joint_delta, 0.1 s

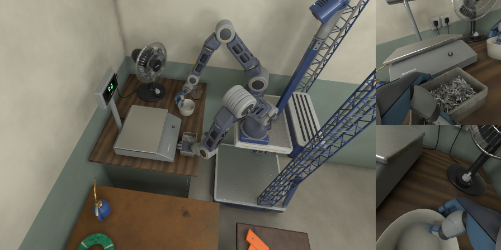R joints 9 39 16 122 9 -6 23, 668 -46 928, -15 45 -88, 89 -33 -31, 15, tips 13 25 105, 18 52 105, 3 53 105, -10 53 102. L joints 47 43 6 129 94 43 -123, 573 261 927, 1 -54 -84, -100 -1 0, 81, tips 14 18 100, 18 -87 104, 4 -95 104, -11 -99 98. Torso joints 611. Camera 541 921 1946, 4 -62 -78, -99 -13 5

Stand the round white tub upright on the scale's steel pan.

R500500500500500501500499t500501499i500500500m500500501r500500500 L500501500499496499506489t495476505i499502501m500518502r501510504
